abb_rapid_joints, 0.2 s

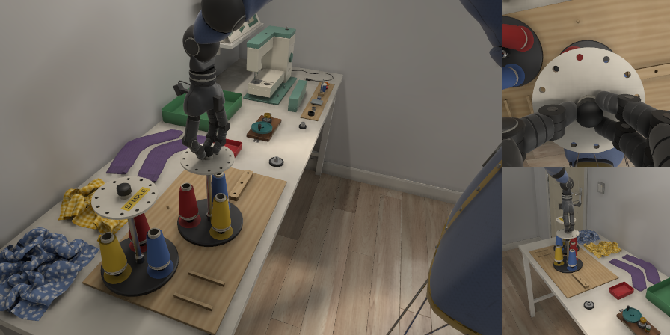R joints 133 -2 -133 98 -41 37 -82, 737 132 1022, 0 0 -100, 2 -100 0, 17, tips 0 -20 176, 15 19 178, -15 20 178. Torso joints 626. Base. Camera 223 684 1503, 45 -67 -58, -81 -58 4
MoveAbsJ [133.0,-1.9,-132.8,97.6,-41.3,37.1,-81.7], vmax, fine, tool0;
g_MoveTo 17.0;
Set_thumb [0.0,-20.1,176.2];
Set_index [15.2,19.1,177.6];
Set_middle [-15.2,19.7,177.7];
Set_torso [626.0];
Set_base [0.0,0.0,0.0];

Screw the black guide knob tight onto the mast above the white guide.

MoveAbsJ [130.1,0.1,-128.5,96.7,-48.1,35.6,-58.2], vmax, fine, tool0;
g_MoveTo 2.2;
Set_thumb [0.0,-6.4,170.6];
Set_index [15.2,10.8,174.9];
Set_middle [-15.2,9.4,174.1];
Set_base [0.0,0.1,0.0];
